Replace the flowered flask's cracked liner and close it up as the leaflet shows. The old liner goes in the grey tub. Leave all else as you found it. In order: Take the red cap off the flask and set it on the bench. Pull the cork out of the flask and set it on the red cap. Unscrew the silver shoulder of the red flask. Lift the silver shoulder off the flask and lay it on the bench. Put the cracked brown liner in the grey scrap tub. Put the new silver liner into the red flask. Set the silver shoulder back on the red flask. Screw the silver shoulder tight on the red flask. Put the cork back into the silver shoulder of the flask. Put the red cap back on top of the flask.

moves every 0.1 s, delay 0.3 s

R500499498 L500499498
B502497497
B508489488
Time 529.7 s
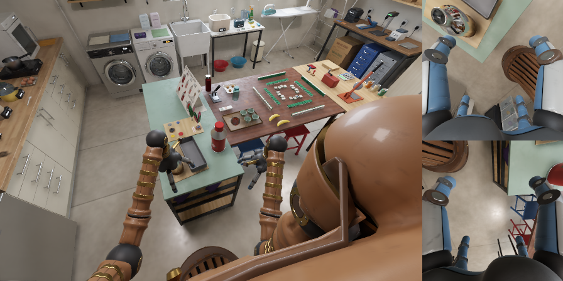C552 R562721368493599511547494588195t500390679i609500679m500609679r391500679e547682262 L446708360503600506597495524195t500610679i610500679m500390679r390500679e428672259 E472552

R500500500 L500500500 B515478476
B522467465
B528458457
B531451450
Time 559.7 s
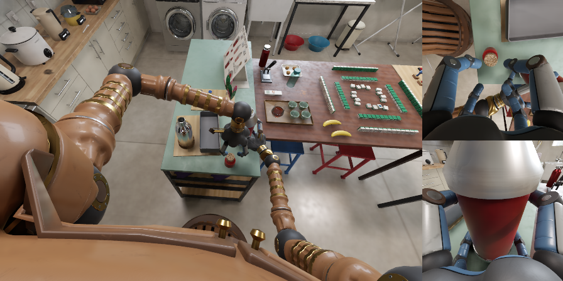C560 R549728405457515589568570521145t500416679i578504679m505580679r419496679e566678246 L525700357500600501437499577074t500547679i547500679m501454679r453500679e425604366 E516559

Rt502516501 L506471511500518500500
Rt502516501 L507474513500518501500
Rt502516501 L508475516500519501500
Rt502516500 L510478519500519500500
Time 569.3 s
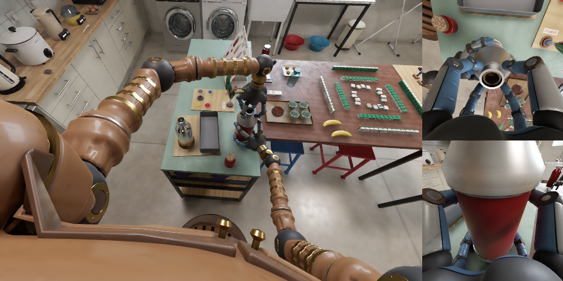C560 R548728405457515589568570521145t500416679i578504679m505580679r419496679e565678246 L549687405500600500429500571064t500542679i541500679m500458679r458500678e452600368 E516559

Rt502516501 Lt500495500m500506500r504500500
Rt502516500 Lt500495500i495500500m500506500r505500500
Rt502516500 L499499499500500500500t500495500i499500500m500502500r504500500
Rt502516501 Lt500497499i494499498m500506497r505500498
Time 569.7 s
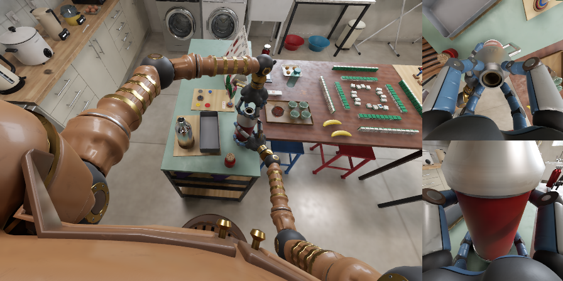C560 R548728405457515589568570521145t500415679i578504679m505580679r419496679e565678246 L549687405500600500476500597058t500539679i539500679m500461679r462500679e453598369 E516559

Rt502516501 L500499499500492500500t500491495i484499493m500517492r515500493
Rt502516501 L500499499501474500500t500485492i474500487m500527487r525500487
Rt502516501 L500498499501459500500t500484491i473500486m500527486r526500486
Rt502516501 L499498499500454500500t500483491i471499485m499529485r528500485
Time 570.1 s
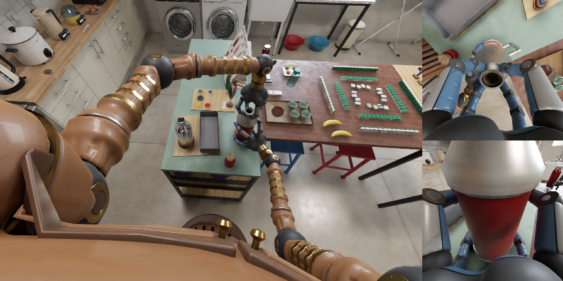C560 R548728405457515589569570521145t500416679i578504679m505581679r419496679e565678246 L549687405500600500476500597051t500534679i537500679m500464679r465500679e453598369 E516559

Rt502516501 L499498500500453500500m499530485r529500485
Rt502516500 L500498499501453500500e503507497
Rt502516500 L500498499501453500500i470499485
Rt502516500 L500498499500453500500
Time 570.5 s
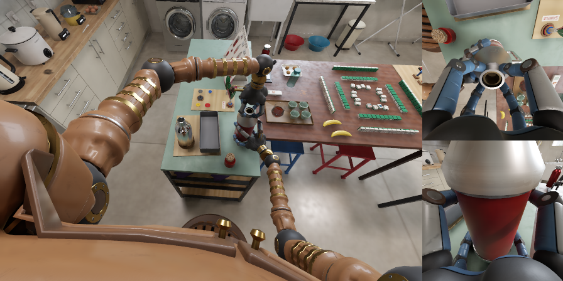C560 R548728405457515589568570521145t500415679i578504679m505580679r419496679e565678246 L549687405500600500431500572048t500533677i536501678m501465679r466500678e452601368 E516559

Rt502516501 L500498499500452500500e505507498
Rt502516501 L500498499500451501500
Rt502516501 L500498499500451501500
Rt502516501 L500498499500451500500e505509496
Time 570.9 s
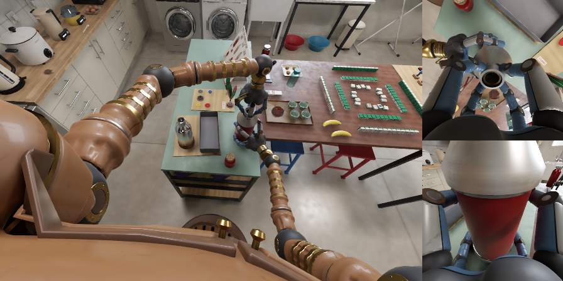C560 R549728405457515589568570521145t500416679i578504679m505581679r419496679e566678246 L549687405501600500400501508048t500533677i536501679m501465679r466500678e452606366 E516559

Rt502516501 L500498499500451500500
Rt502516501 L500498499500451500500i470497485m498529485
Rt502516500 L500498499500452500500e506509496
Rt502516500 L500498499500452500500
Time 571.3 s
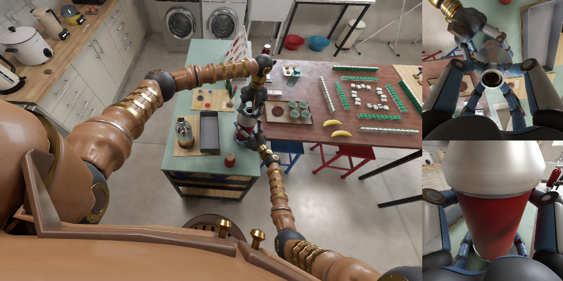C560 R548728405457515589568570521145t500415679i578504679m505581679r419496679e565678246 L549687405500600500421500438048t500533678i536502679m501466679r466501678e452610365 E516559

Rt502516501 L500498499500451500500e506509495
Rt502516501 L500498499500451500500
Rt502516501 L500498500500451500500e506510494
Rt502516501 L500498500500451499500
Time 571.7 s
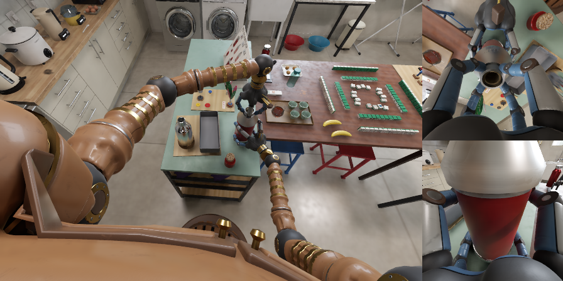C560 R549728405457515589568570521145t500416679i578504679m505581679r419496679e566678246 L549687405500600500483500401048t500533678i536501678m500466679r466501678e453614363 E516559

Rt502516500 L499498500500451499500r530498484e505510494
Rt502516500 L499498499500451500500
Rt502516500 L500498499501455500500t500487494i478498490m499522490r523498489
Rt502516501 L500498499501472499500t500495498i492499497m500508497r508500497e504505498
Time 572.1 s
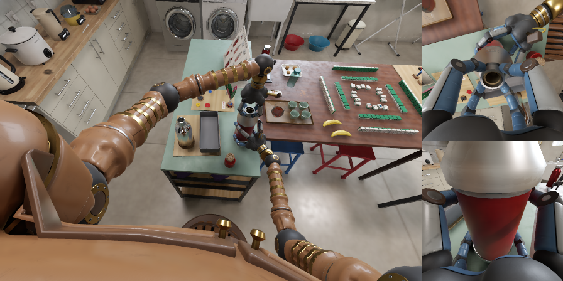C560 R549728405457515589568570521145t500415679i578504679m505581679r419496679e566678246 L549687405500600500555500417048t500533678i535501678m500466679r466501679e455619360 E516559

Rt502516501 L499498500500489499500t500501500i501500500m500499500r499500500
Rt502516501 Lt500502500i502500500m500499500
Rt502516501 Lt500502500i502500500m500498500r498500500
Rt502516501 Lt500502500i503500500m500498500r498500500
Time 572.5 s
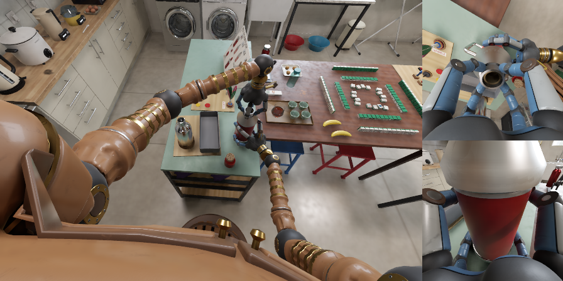C560 R548728405457515589568570521145t500416679i578504679m505581679r419496679e565678246 L549687405500600500593500464049t500534678i535501678m500465679r466501679e456624358 E516559

Rt502516500 Lt500504500i505500500m500494500r495500500
Rt502516500 Lt500505500r494499499
Rt502516501 Lr496499500
Rt502516501 Li501499500
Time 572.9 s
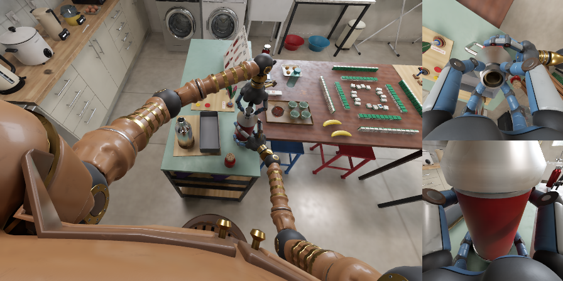C560 R548728405457515589568570521145t500415679i578504679m505581679r419496679e565678246 L549686405500600500594500466054t500537678i538501679m499463679r462501679e456623358 E516559

Rt502516501 L499499498
Rt502516501 Lt500500501
Rt502516501 Lr501500500
Rt502516500
Rt502516500 Li501500500
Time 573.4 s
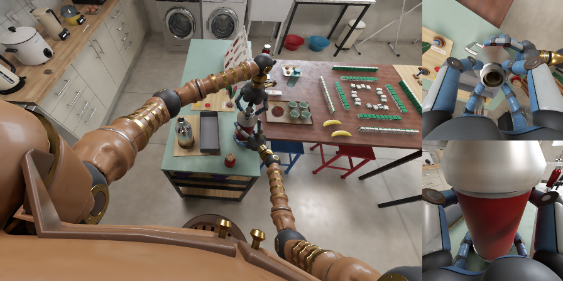C560 R548728405457515589568570521145t500415679i578504679m505581679r419496679e565678246 L549686405500600500594500465064t500542678i542500679m499458679r457500679e456623358 E516559

Rt502516500 L500499498500511500500e501492504
Rt502516501 L500499498500531500500
Rt502516501 L499499500501545500500e498484509
Rt502516501 L499500499500549500500
Rt502516501 L499498500500549500500
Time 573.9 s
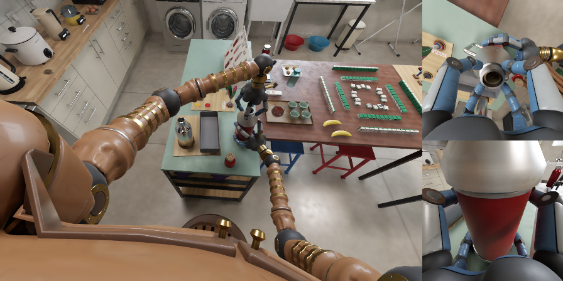C560 R548728405457515589569570521145t500416679i578504679m505581679r419496679e565678246 L549687405500600500588500453064t500542679i542500679m499458679r458500679e455623358 E516559

Rt502516501 L499499499500549500500e500487507
Rt502516501 L500498499500548500500
Rt502516500 L499499499499548500500
Rt502516500 L500499499499549500500e501487505
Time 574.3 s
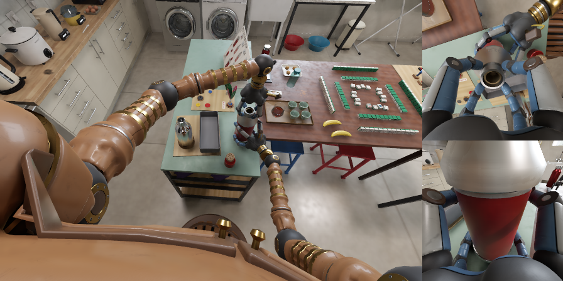C560 R548728405457515589568570521145t500415679i578504679m505580679r419496679e566678246 L549687405500600501534501406064t500542679i542500679m499458679r458500679e454617361 E516559

Rt502516501 L499499499500549500500
Rt502516501 L500498499500549500500
Rt502516501 L500499498500548500500e502489504
Rt502516501 L500499499500548500500
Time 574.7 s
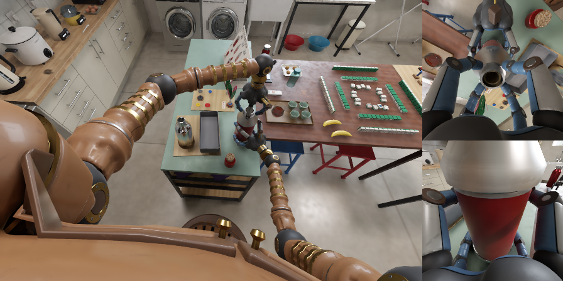C560 R548728405457515589568570521145t500416679i578504679m505581679r419496679e565678246 L549687405500600500461500408064t500542679i542500679m499458679r458500679e453612364 E516559

Rt502516501 L499499500500549500500
Rt502516500 L499499498500549500500e503490504
Rt502516500 L500498499500548500500
Rt502516501 L500499499500548500500
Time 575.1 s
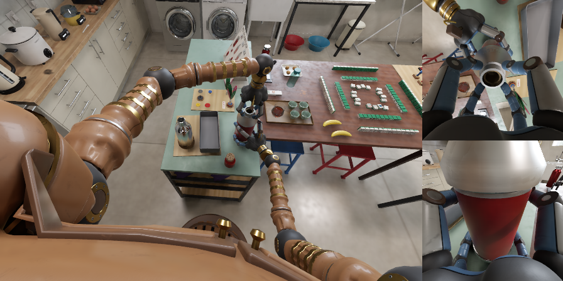C560 R548728405457515589568570521145t500415679i578504679m505581679r419496679e565678246 L549687405500600500409500459064t500542679i543500679m499458679r458500679e452607366 E516559

Rt502516501 L499499499500547500500e503490503
Rt502516501 L499499499500546500500
Rt502516501 L499499499500546500500
Rt502516501 L500499498500547500500e504493502
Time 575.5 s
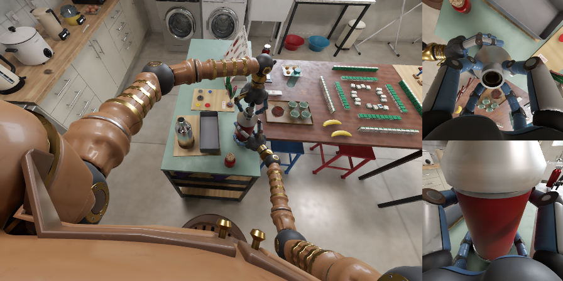C560 R548728405457515589568570521145t500416679i578504679m505581679r419496679e565678246 L549687405500600500405500531064t500542679i543500679m499458679r458500679e452603367 E516559

Rt502516500 L500498499500547500500
Rt502516500 L500499499500541500500t500495500i497500500m501505500r504500500
Rt502516501 L499500499500522500500t500494500i491500500m501506500r505500500
Rt502516501 L499499499500506500500t500494500i490500500m500506500r505500500
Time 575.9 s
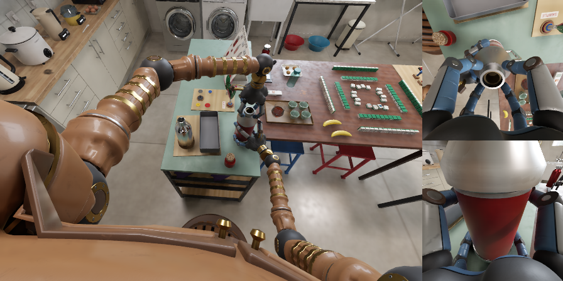C560 R549728405457515589568570521145t500415679i578504679m505581679r419496679e565678246 L549686405500600500448500586064t500542679i543500679m499458679r458500679e452599368 E516559

Rt502516501 L499499499500501500500t500495500i495500500m500506500r505500500
Rt502516501 Li497500500m500501500r505500500
Rt502516501 L500499499t500494497i492500496m500510495r508500496
Rt502516500 L500499499500494500500t500487493i481500491m500521490r518500491
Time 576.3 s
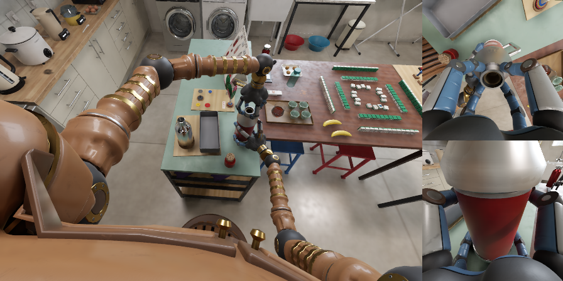C560 R548728405457515589568570521145t500416679i578504679m505581679r419496679e565678246 L549686405500600500475500597053t500536679i535500679m500463680r463500679e452598369 E516559

Rt502516500 L500499499500476500500t500484492i477500489m500525488r521500489
Rt502516501 L500498499500460500500t500484492i476500488m500526488r523500489
Rt502516501 L499498499501454500500t500482491i473500486m500528486r526500487
Rt502516501 L500498499501453500500m500529485
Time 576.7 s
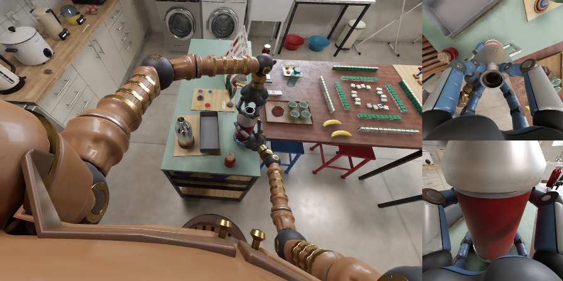C560 R548728405457515589568570521145t500416679i578504679m505581679r419496679e565678246 L549687405500600500468500595050t500533678i534500678m500464679r465500678e452598369 E516559

Rt502516501 L500498499500452500500
Rt502516501 L500498499500451500500i472499485e503507497
Rt502516500 L500498499501451500500
Rt502516500 L500498499501452500500
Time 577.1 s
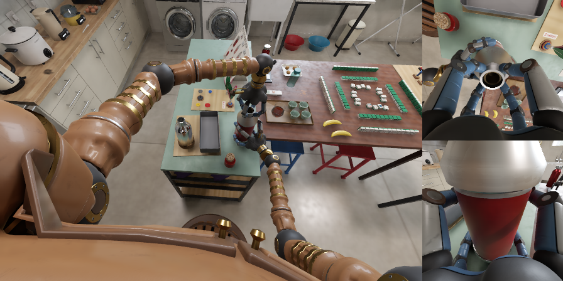C560 R549728405457515589568570521145t500416679i578504679m505581679r419496679e565678246 L549686405500600500414500552049t500533678i534500678m500464679r465500678e452603367 E516559

Rt502516500 L500498500500451500500e505509496
Rt502516501 L499498500500451500500
Rt502516501 L500498500500451500500e505508496
Rt502516501 L500498499500451500500
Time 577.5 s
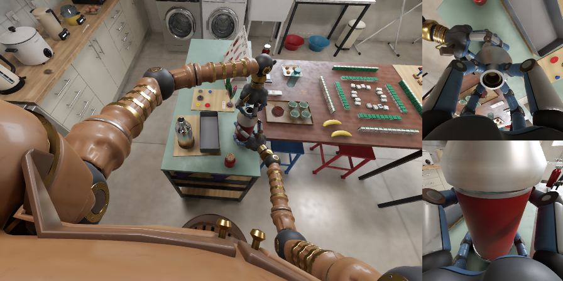C560 R549728405457515589568570521145t500416679i578504679m505581679r419496679e565678246 L549686404501600500402501480049t500533678i534500678m500464679r465500678e452607366 E516559

Rt502516501 L499498500500451501500
Rt502516501 L499498499500451500500e506509496
Rt502516500 L499498499500451500500
Rt502516500 L499498500500452500500
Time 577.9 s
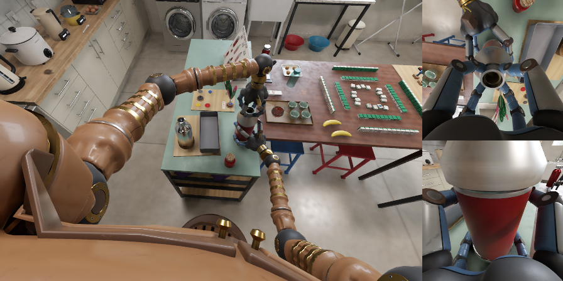C560 R548728405457515589568570521145t500415679i578504679m505581679r419496679e566678246 L549687405500600500442500419049t500533678i534500678m500465679r465500678e452612364 E516559

Rt502516500 L499498500500452500500e506510495
Rt502516501 L499498499500451500500
Rt502516501 L499498499500451500500e507509495
Rt502516501 L499497499500451500500
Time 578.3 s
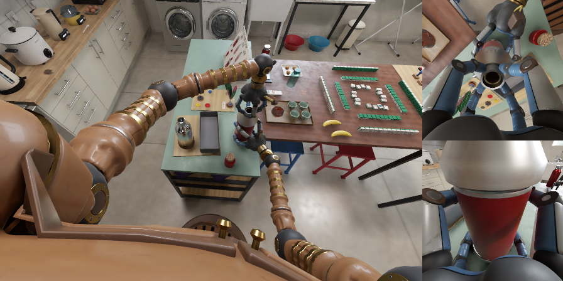C560 R548728405457515589569570521145t500416679i578504679m505581679r419496679e566678246 L549686405500600500512500401049t500533678i533500678m500465679r465501678e453617361 E516559

Rt502516501 L499497499500451500500
Rt502516501 L499499499500455500500i472498486m502529485r527499486e507509494
Rt502516500 L500498498500472500500t500481491i472498485m502530485r528499486
Rt502516500 L500495498500490500500
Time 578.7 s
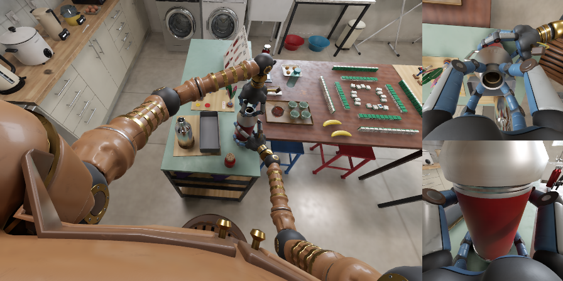C560 R548728405457515589569570521145t500415679i578504679m505580679r419496679e565678246 L549686405500600500577500436049t500533678i533500678m499464679r465501678e455622359 E516559

Rt502516501 Li472499485m503530484
Rt502516501 Lt500482491r527499486
Rt502516501
Rt502516501
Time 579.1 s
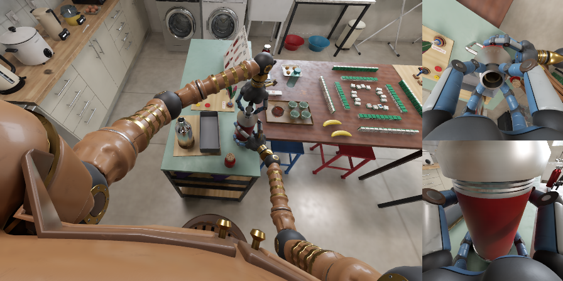C560 R548728405457515589569570521145t500416679i578504679m505581679r419496679e565678246 L549685405500600500594500466049t500533678i533500678m499464679r465500678e456625357 E516559

Rt502516501 L499497499
Rt502516500 L499487499
Rt502516500 L499477499
Rt502516501 L500471499
Rt502516501 L500470499e503485508
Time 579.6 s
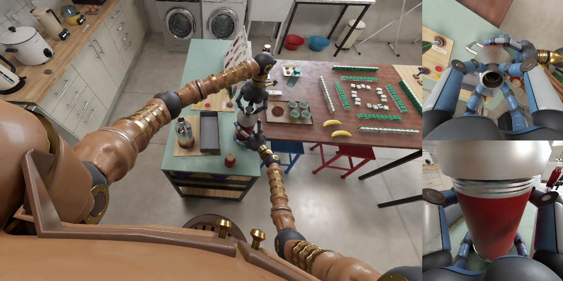C560 R548728405457515589568570521145t500415679i578504679m505580679r419496679e565678246 L549684405500600500594500465049t500533678i533500678m500464679r465500678e456625357 E516559

Rt502516501 L499468499e502483509
Rt502516501 L497466499e502484508
Rt502516501 L490461502500502500500e494477512
Rt502516500 L480457504500504500500e480463519
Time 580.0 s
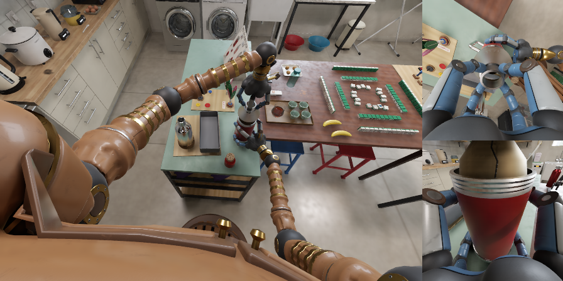C560 R548728405457515589568570521145t500415679i578504679m505580679r419496679e565678246 L549673405500600500594500465049t500533678i533500678m500464679r465500678e456621359 E516559

Rt502516500 L467462507500505500500e464456520
Rt502516501 L455472510499505500500e454455517
Rt502516501 L447483512499504500500e451468509
Rt502516501 L445491512499504500500e454485501
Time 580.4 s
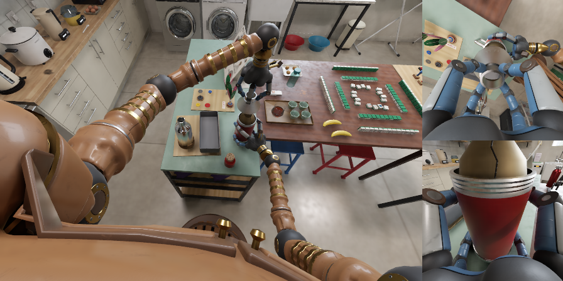C560 R548728405457515589568570521145t500415679i578504679m505580679r419496679e565678246 L544657406500600501593500462049t500533678i533500678m500464679r465500678e450610365 E516559

Rt502516501 L445497512499504500500i472498485m504530484e458494497
Rt502516501 L445499513499504500500e456487496
Rt502516500 L446499512499503501500e457485494
Rt502516500 L446498512499503501500e463492492
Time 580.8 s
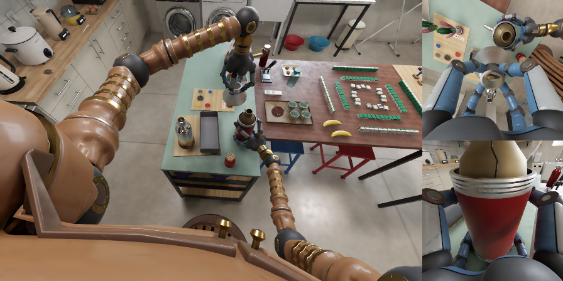C560 R549728405457515589569570521145t500416679i578504679m505581679r419496679e566678246 L524649411500600501590500456049t500533678i533500678m500464679r465500678e430597369 E516559

Rt502516501 L446499512499504500500e464499489
Rt502516501 L446500512500504500500e466500488
Rt502516501 L447501511500503501500e468499487
Rt502516501 L448503511500503501500e471499487
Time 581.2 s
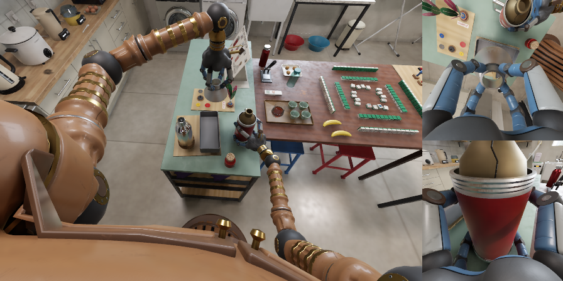C560 R549728405457515589569570521145t500416679i578504679m505581679r419496679e566678246 L500649417500600501587500451049t500533678i533500678m500464679r465500678e410593365 E516559

Rt502516501 L449510511500504500500e473503486
Rt502516501 L452519511500505500500e476507485
Rt502516500 L460531509500505501500
Rt502516500 L470540506500505501500
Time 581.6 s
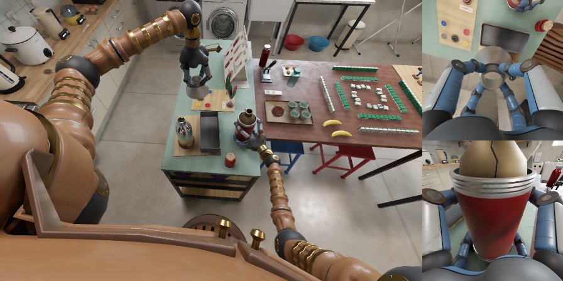C560 R549728405457515589569570521145t500416679i578504679m505581679r419496679e566678246 L476650422500600500584500446049t500533678i533500678m500464679r465500678e394593359 E516559

Rt502516501 L482548503500504501500e498522491
Rt502516501 L491552501501504500500e502522493
Rt502516501 L497553499501504500500e508530493
Rt502516501 L500554499501504501500
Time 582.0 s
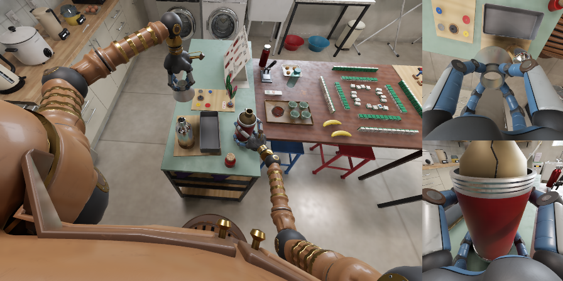C560 R549728405457515589568570521145t500416679i578504679m505581679r420496679e566678246 L458663427500600500580499440049t500533678i533500678m500464679r465500678e386599352 E516559

Rt502516501 L502554498501504501500
Rt502516501 L502554499501503500500e513524495
Rt502516500 L502554499501503500500t500483492i472497485m504531484r527499486e514522496
Rt502516500 L501553498501504500500e516521497
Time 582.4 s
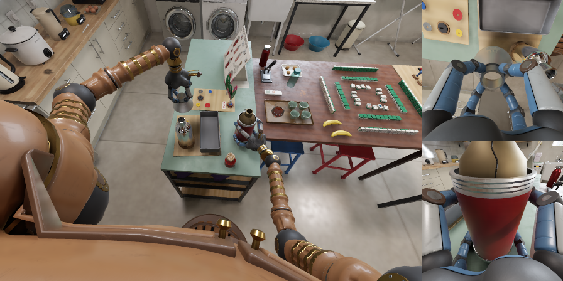C560 R549728405457515589568570521145t500416679i578504679m505581679r419496679e566678246 L455683427500600499577499436049t500533678i533500678m500464679r465500678e387611349 E516559

Rt502516501 L501550498501503500500e516520496
Rt502516501 L502545498501502500500e517518498
Rt502516501 L502536499501502500500e515514499
Rt502516501 L501525499e512510499
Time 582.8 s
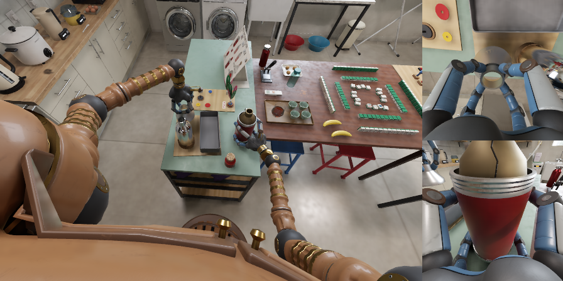C560 R549728405457515589569570521145t500416679i578504679m505581679r419496679e566678246 L455711428500600499572499431049t500533678i533500678m500464679r465500678e393621346 E516559

Rt502516501 L501515499e509506500
Rt502516501 L501508499
Rt502516500 L501503499
Rt502516500 L501500498i472496485m505530484
